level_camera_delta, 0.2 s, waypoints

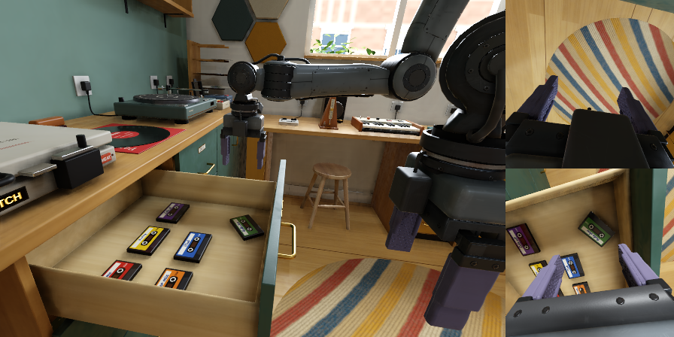R -17 219 605, 0 100 0, 98 0 -21, 83. L 192 194 207, 0 100 0, 16 0 99, 94. Base. Camera 418, 2 37 93, 100 -4 0

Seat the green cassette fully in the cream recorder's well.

R495526497500482500500 L500500500500500500500
